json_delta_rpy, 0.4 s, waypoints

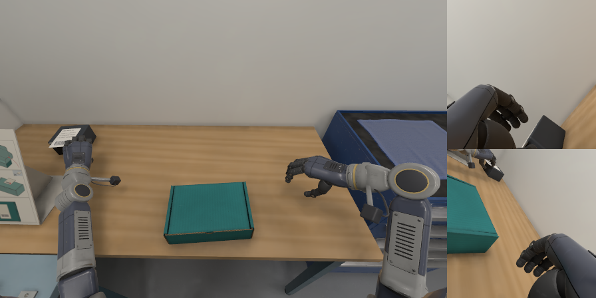R 419 -219 132, 20 24 -95, 61 73 31, 47, tips 15 16 124, 21 77 125, 4 77 125, -12 79 122, -27 80 109. L 613 510 88, 67 52 -53, -63 4 -77, 31, tips 15 -23 125, 21 -70 126, 4 -70 125, -12 -71 122, -28 -72 109. Base. Camera 115 0 581, 71 0 -70, -1 -100 0

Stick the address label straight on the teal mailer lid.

{"right": {"position": {"x": 0.5, "y": -0.2, "z": -0.2}, "rotation": {"roll": 0.1, "pitch": -0.1, "yaw": -0.6}, "thumb": {"thumb_x": 0.0, "thumb_y": 0.0, "thumb_z": 0.5}, "middle": {"middle_x": 0.0, "middle_y": 0.2, "middle_z": 0.0}, "ring": {"ring_x": 0.0, "ring_y": -0.2, "ring_z": 0.0}, "little": {"little_x": 0.0, "little_y": 0.3, "little_z": 0.0}}, "left": {"position": {"x": -3.7, "y": 81.5, "z": -9.1}, "rotation": {"roll": 2.7, "pitch": 0.5, "yaw": 14.1}, "grip": 0.32, "thumb": {"thumb_x": 0.1, "thumb_y": 0.0, "thumb_z": 0.0}, "index": {"index_x": 0.0, "index_y": 0.2, "index_z": 0.0}, "middle": {"middle_x": 0.0, "middle_y": -0.6, "middle_z": 0.1}, "ring": {"ring_x": 0.0, "ring_y": -0.2, "ring_z": 0.1}, "little": {"little_x": 0.1, "little_y": 0.1, "little_z": 0.0}}, "base": {"forward": -0.4, "left": -0.1, "turn_left": 0.0}}
